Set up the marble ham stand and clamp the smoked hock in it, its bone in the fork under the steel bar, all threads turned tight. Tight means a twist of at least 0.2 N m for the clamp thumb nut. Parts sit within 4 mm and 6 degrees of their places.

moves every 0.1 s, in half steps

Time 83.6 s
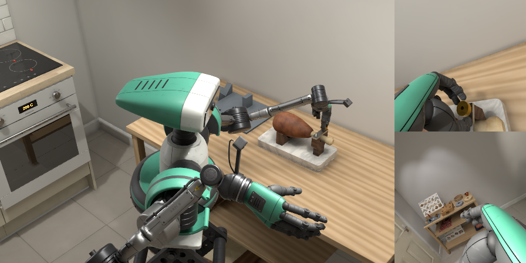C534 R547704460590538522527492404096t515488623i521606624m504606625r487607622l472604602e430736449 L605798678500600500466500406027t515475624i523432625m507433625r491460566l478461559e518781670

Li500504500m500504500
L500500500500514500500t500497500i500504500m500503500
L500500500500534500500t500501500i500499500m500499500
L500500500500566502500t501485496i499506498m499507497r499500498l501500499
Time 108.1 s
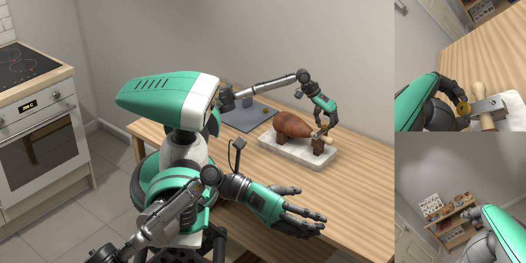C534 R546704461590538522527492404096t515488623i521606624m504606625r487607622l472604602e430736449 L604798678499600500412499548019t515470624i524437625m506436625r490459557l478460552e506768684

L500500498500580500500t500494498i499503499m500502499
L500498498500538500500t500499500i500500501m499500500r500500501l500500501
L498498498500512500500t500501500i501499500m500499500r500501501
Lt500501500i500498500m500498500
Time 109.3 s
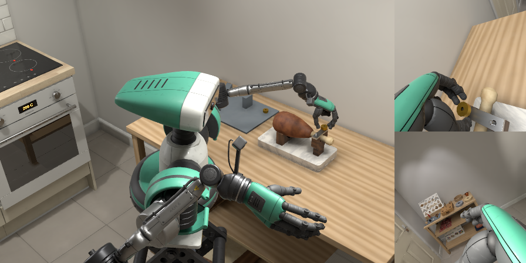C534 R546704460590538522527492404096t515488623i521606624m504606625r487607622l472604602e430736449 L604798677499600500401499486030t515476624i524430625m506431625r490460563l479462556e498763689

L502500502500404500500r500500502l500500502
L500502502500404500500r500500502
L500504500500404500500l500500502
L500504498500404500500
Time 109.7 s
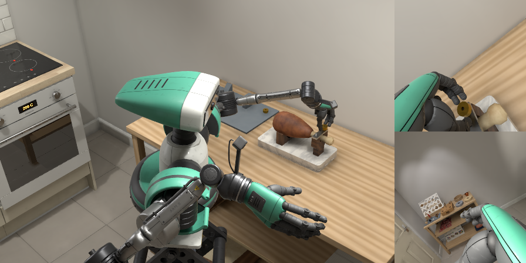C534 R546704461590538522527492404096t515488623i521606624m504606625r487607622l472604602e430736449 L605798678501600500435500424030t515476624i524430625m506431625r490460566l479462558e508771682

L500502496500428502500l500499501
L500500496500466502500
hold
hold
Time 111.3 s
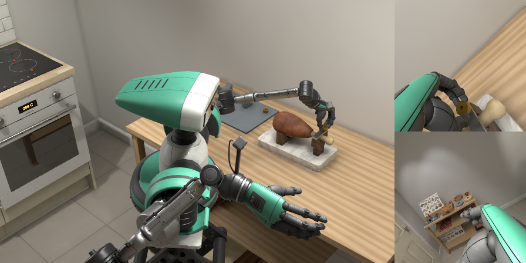C534 R546704461590538522527492404096t515488623i521606624m504606625r487607622l472604602e430736449 L604799678499600500414499449017t515469624i525437625m507436624r490460562l479461555e502767686

L500496500498604500500t503476491i497513496m499512496r500500497l500500498
L502498500498600498500t502480494i497510497m499510497l500500498
L502498500498598498500t502483495i497509498m499508497r500499497l500499498
L500498502498600500500t501486496i498507498m500507498l500499498
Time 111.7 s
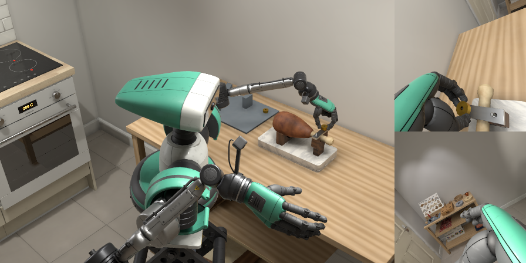C534 R546704461590538522527492404096t515488623i521606624m504606625r487607622l472604602e430736449 L604798678499600500403499522018t515470624i524436625m506436625r490460559l479460553e499764688

L500500502500604500500t501489497i499506498m500505498
L500500500500606500500t500491497i499506498m500504498r499499499l500499499
L500500498500576498500t500496499i500503499m500502499
L500498496500534498500t499500500i500500501m499500500r500500501l500500501
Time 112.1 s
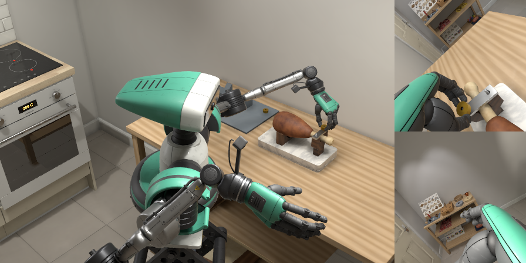C534 R547704461590538522527492404096t515488623i521606624m504606625r487607622l472604602e430736449 L605798678500600499437500578020t516471624i524436625m506436625r490459557l478459551e514767680

L498498500502510500500t500501500i500499500m500499500
Li500498500m500498500
L500500500500472500500t500501500i500497500m500497500
L500498500500434500500t500503500i500496500m500496500
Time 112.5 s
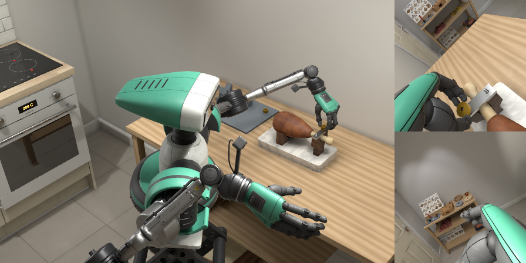C534 R546704461590538522527492404096t515488623i521606624m504606625r487607622l472604602e430736449 L605798678500600500442500581024t516473624i524434626m505434625r490459558l478459552e513767681

L498496500500412500500t500503500i500496500m500497500
L498494500500406500500r500501501l500501501
L500494498500406500500i500499500r500502503l500500503
L502498496500408498500m501500500r500502503l500500503
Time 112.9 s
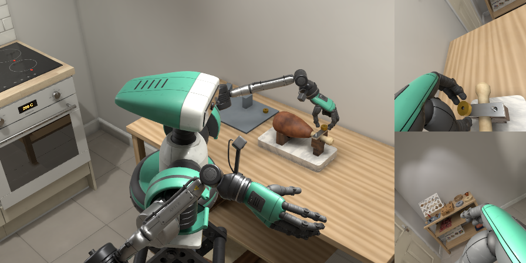C534 R546703461590538522527492404096t515488623i521606624m504606625r487607622l472604602e430736449 L604798678499600501402499521030t515476624i524430626m505431625r490460560l478460554e499764688

L502500498498408498500r500499504l500500502
L502500500498406498500r500499504l500500502
L500502500498404500500
L500502500500404500500l500500502
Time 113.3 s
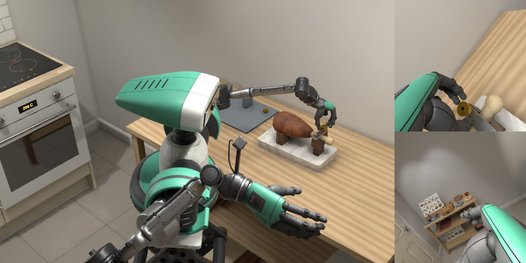C534 R546704461590538522527492404096t515488623i521606624m504606625r487607622l472604602e430736449 L604798678500600499412500452030t516476624i524430626m506431625r490460564l478460557e501765687

L500502500500406500500r500500502
L500502498500406502500l501501503
L500502498500432502500l501501502
hold
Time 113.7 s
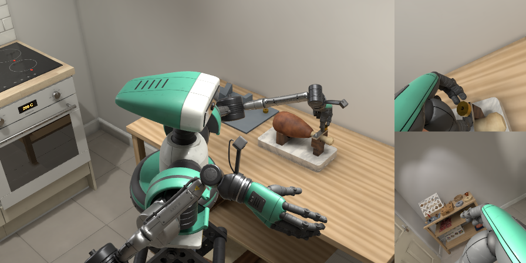C534 R546704461590538522527492404096t515488623i521606624m504606625r487607622l472604602e430736449 L605798678501600500454500411030t516476624i524430626m506431625r490460566l478461559e514773678

L498502500500494502500
L498500500
Lt499499500i500502500m500501500
Lt499495500i500506500m500505500
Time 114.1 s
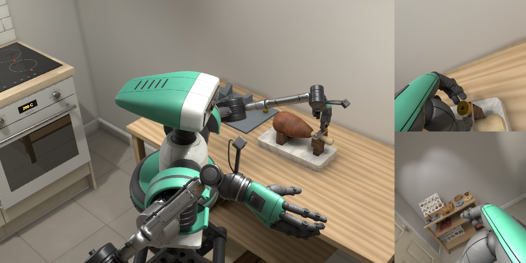C534 R546704461590538522527492404096t515488623i521606624m504606625r487607622l472604602e430736449 L604798678500600500459500409030t515476624i524430626m506431625r490460566l479461560e514773677

L502500500500498500500i500506500
L500500500t500495500i500505500m500505500
Lt501495499i499503499m500502499
L500500500500510502500t502484495i499508497m500507497r500500497l500500498
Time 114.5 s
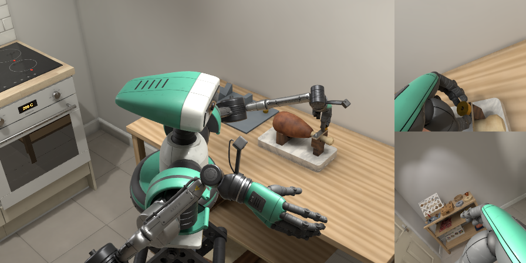C534 R547704461590538522527492404096t515488623i521606624m504606625r487607622l472604602e430736449 L605798678501600500460500408021t515472625i524435626m506435625r490460566l479461560e515773677

L500500500500526502500t503475491i498513496m499511495
L500498500500554500500t502477492i498512496r500500497l501500497
L500498500500584500500i498513496m500511496r500500497e433462549
L498498500500602500500t501479493m500510496l501499497
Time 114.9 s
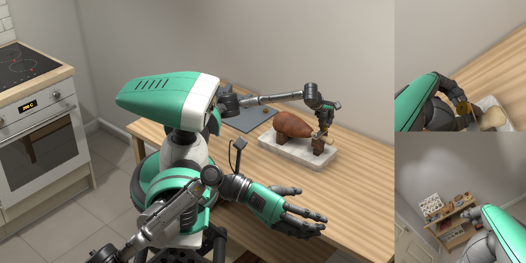C534 R547704460590538522527492404096t515488623i521606624m504606625r487607622l472604602e430736449 L605798678499600500428500430018t515470624i524436625m506436624r491460563l479461557e506769684

L498498500498606500500r499500497
L500498500498604500500t501481494i498511497m500509497r499500497l500500498
L502498500498602498500t501482494m500508497l500500498
L502498500498600498500t501483494i498510497r500499497l500500498
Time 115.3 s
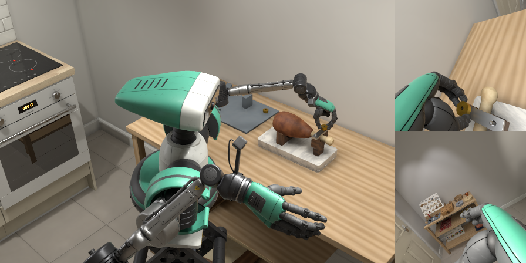C534 R546704461590538522527492404096t515488623i521606624m504606625r487607622l472604602e430736449 L604799678499600500400499502019t515470624i524436625m506436625r490460559l479460554e498762689

L500498500498600500500t501484495i499509497m500507497l500499498
L500500502500602500500t501486496i499508498m500506498
L500500502500604500500r500499499l500499499
L500498498500582498500t500493498i499504499m500503499
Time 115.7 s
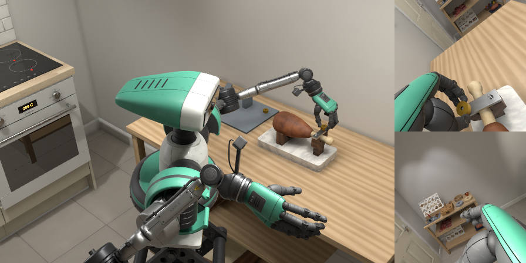C534 R546704461590538522527492404096t515488623i521606624m504606625r487607622l472604602e430736449 L604798678499600500429499570019t515470624i524436626m506436625r490459557l478459552e510767682

L500498496500542498500t499500500i500501500m500501500r500500501l500501501
L498500498502514500500t500501500i500499500m500499500r500501501l500501501
L498500500t500501500i500498500m500498500
L498498500500480500500t500501500i500497500m500497500
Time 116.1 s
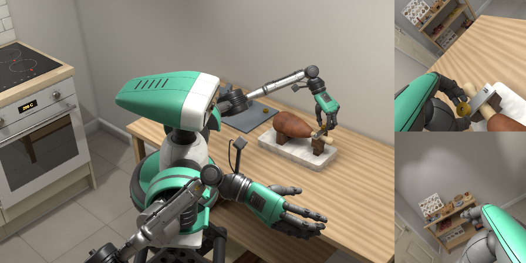C534 R546704461590538522527492404096t515488623i521606624m504606625r487607622l472604602e430736449 L605798678500600500444500583023t514473624i524435626m506434625r490459558l478460552e515767680

L500496502500440500500t500502500i500497500m500497500
L500496502500414500500t500503500i500497500
L498496500500406500500i500497500r500500502l501500502
L500496498500404498500t501501500m500499500l501501504
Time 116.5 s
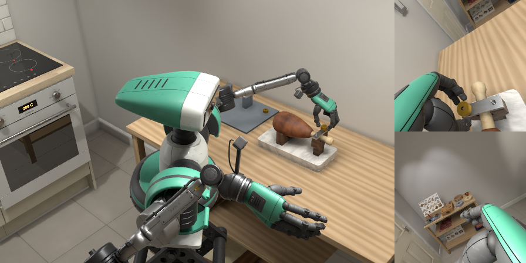C534 R546704461590538522527492404096t515488623i521606624m504606625r487607622l472604602e430736449 L604798678499600500408499540029t514475624i524431626m506432625r490460558l478460553e502765687

L502498496500406498500r500499504
L502500496498406500500r500500504l500500503
L500500498498404500500r500500504l500500503
L500500500500404498500l500500502
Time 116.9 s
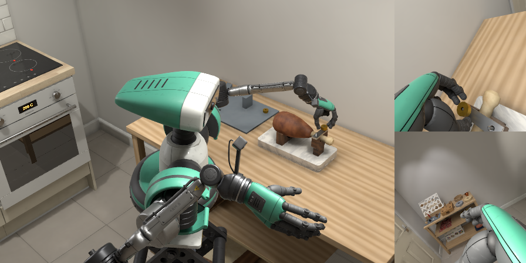C534 R546704460590538522527492404096t515488623i521606624m504606625r487607622l472604602e430736449 L604798677499600500404499470030t515476624i524430626m506431625r490460563l478460557e499762689

L500502502500404500500r500500502l500500502
L500502500500402500500r500500502
L502502500500402500500
L502502498500426502500
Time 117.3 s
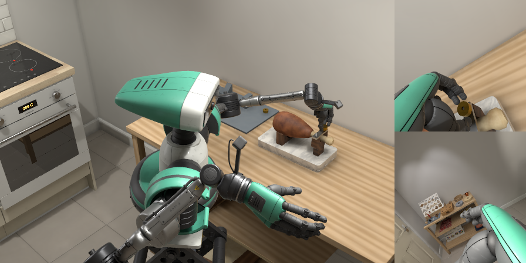C534 R546704461590538522527492404096t515488623i521606624m504606625r487607622l472604602e430736449 L605798678501600500448500414030t515476624i524430626m506431625r490460566l478461559e511771680

L500502496500464502500
hold
hold
hold
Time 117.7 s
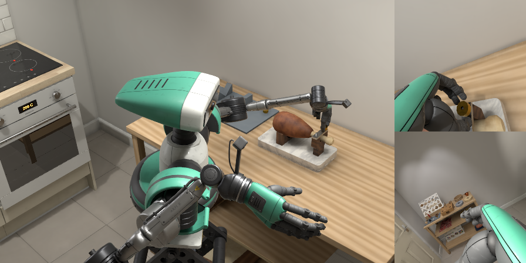C534 R546704461590538522527492404096t515488623i521606624m504606625r487607622l472604602e430736449 L605798678501600500462500407030t515476624i524430626m506431625r490460566l478461559e515773677

L500500500
Lt500497500i500504500m500503500
L500500500500498500500t500495500i500506500m500505500
Lt500495500i500506500
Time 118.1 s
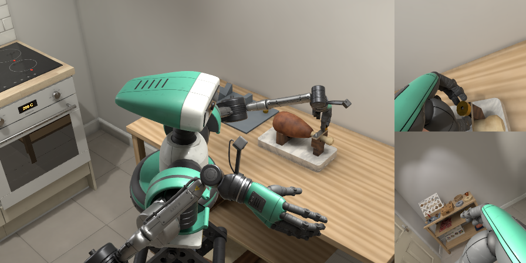C534 R547704460590538522527492404096t515488623i521606624m504606625r487607622l472604602e430736449 L605798678500600500463500407025t515473624i524433626m506434625r490460566l478460559e515773677

L500500500500498500500t500496499i499503499m500502499
L500500500500500500500t501487496i499507497m500506497r500500498l501500498
L500500498500514500500t502478492i498512496m500510496r500500497
L500498500500534500500t503474490i498514495m500512495l501500497
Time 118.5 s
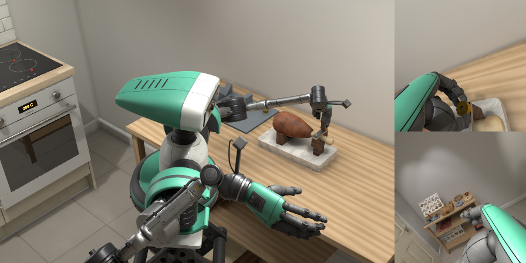C534 R547704461590538522527492404096t515488623i521606624m504606625r487607622l472604602e430736449 L605799678500600500460500409019t515470624i524436625m506436624r490460564l479460558e514773677

L500498502500566500500t503472489i498515495m500513495r500500497e449472543
L500498502500592500500r500500497l500500498
L498498500500604500500t502474489m499512495l500500498
L500496498498608500500t502476491i497513496m499511496r500500497l500500498
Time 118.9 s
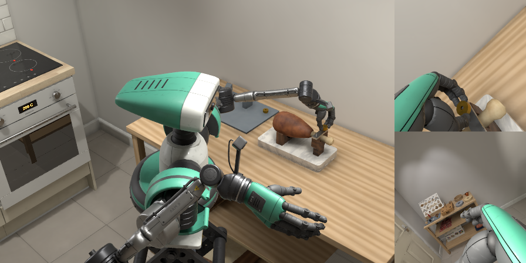C534 R546704461590538522527492404096t515488623i521606624m504606625r487607622l472604602e430736449 L604799678500600500414500449018t515469624i525436625m506436624r491460561l479460555e502765687

L500496498498604500500t502479492i497512496m499510496l500499498
L502498500500600500500t502481494i498511497m500509497r500499497l500499498
L502498500500598498500t501483494i499510497m500508497l500499498
L500498502498596500500r499499498l500499498
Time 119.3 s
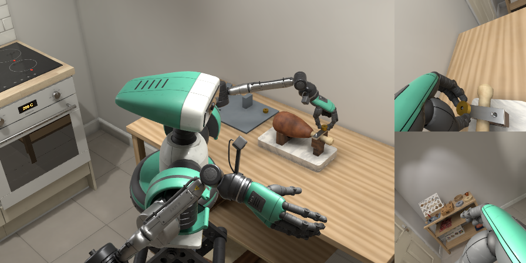C534 R546704461590538522527492404096t515488623i521606624m504606625r487607622l472604602e430736449 L604799678499600501401499514018t516469624i524436625m506436625r491459558l479459553e499762689

L500500502500600500500t501484495i498509497m500507497
L500500500500604500500t501486496i498508498m500506498
L500498498500580500500t500493498i499504499m500503499
L500498496500540500500t500499500i501500500m500499500r501500501l500500501
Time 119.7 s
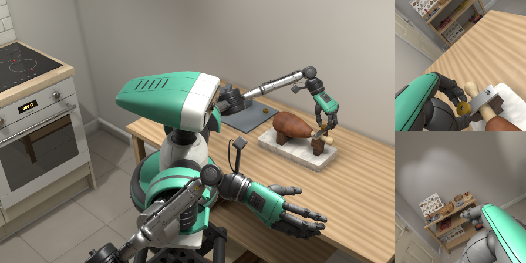C534 R547704461590538522527492404096t515488623i521606624m504606625r487607622l472604602e430736449 L605798678500600500439500579019t516470624i523436625m506436625r490459557l478459551e514767681

Lt500501500i501499500
L498498500502502500500i500498500m500498500
L498498500502478500500t500501500i500497500m500498500
L500498500500438500500t500502500i500496500m500497500
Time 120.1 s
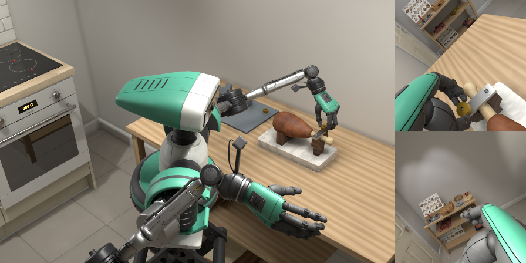C534 R546704461590538522527492404096t515488623i521606624m504606625r487607622l472604602e430736449 L605798678500600500442500582023t515472624i524434625m506434625r491459558l478459552e514767681

L500496500500414500500t500502499
L498494500500408498500i500499500m500499500
L500496498500408498500t500501500m500499500r499501502l500500501
L500498496498408498500t500502501r499500504
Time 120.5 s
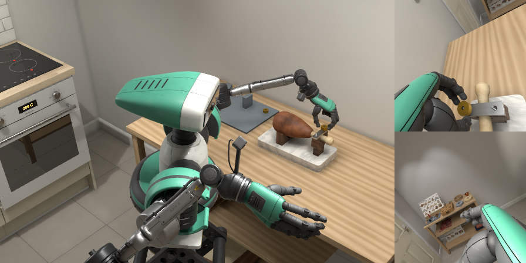C534 R546704461590538522527492404096t515488623i521606624m504606625r487607622l472604602e430736449 L604798678499600501403499523028t515474623i524431625m506432625r491459558l478459553e499763689

L502500498498406500500r500501503l501503504
L502500500500406500500i499499500m501499500r500500502l500501503
L502500500500406500500r500500502
L500502500500406500500r500500502l500500502
